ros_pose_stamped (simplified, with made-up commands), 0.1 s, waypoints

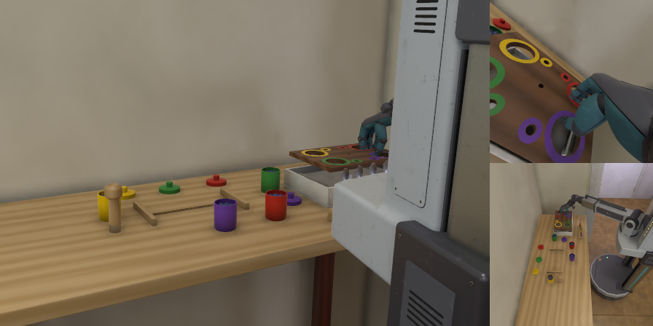R 703 -200 100, 5 8 -100, 97 23 7, 32, tips 15 27 122, 20 73 123, 4 74 122, -13 74 119, -28 73 108. Base. Camera -598 592 464, 92 -30 -26, -31 -95 2
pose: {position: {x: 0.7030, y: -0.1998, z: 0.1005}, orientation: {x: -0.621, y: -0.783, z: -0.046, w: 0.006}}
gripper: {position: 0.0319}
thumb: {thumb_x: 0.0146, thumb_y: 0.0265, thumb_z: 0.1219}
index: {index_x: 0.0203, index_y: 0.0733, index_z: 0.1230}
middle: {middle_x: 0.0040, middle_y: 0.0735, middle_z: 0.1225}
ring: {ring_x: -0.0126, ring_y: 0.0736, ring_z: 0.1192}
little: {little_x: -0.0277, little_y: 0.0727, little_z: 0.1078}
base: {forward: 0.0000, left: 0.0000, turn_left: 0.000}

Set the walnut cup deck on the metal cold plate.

pose: {position: {x: 0.7030, y: -0.1998, z: 0.0785}, orientation: {x: -0.621, y: -0.783, z: -0.048, w: 0.008}}
gripper: {position: 0.0177}
thumb: {thumb_x: 0.0163, thumb_y: 0.0616, thumb_z: 0.1059}
index: {index_x: 0.0203, index_y: 0.0503, index_z: 0.1183}
middle: {middle_x: 0.0042, middle_y: 0.0639, middle_z: 0.1203}
ring: {ring_x: -0.0123, ring_y: 0.0694, ring_z: 0.1184}
little: {little_x: -0.0264, little_y: 0.0709, little_z: 0.1080}
base: {forward: -0.0002, left: 0.0005, turn_left: 0.000}
